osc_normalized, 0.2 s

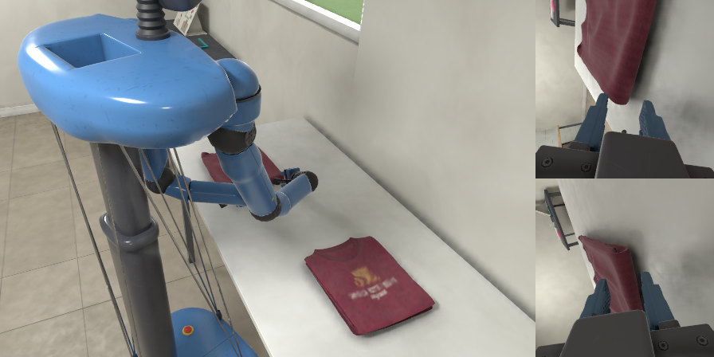R 587 101 54, 28 82 -50, -16 -48 -86, 40. L 378 170 53, 27 82 -50, -16 -48 -86, 41. Base. Camera -455 -917 1050, 56 60 -56, 74 -67 2

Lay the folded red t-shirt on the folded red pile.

[0.008, 0.023, -0.014, 0.001, 0.000, 0.007, 0.14, 0.007, 0.025, -0.013, 0.000, 0.000, 0.000, 0.12, 0.000, 0.000, 0.000]
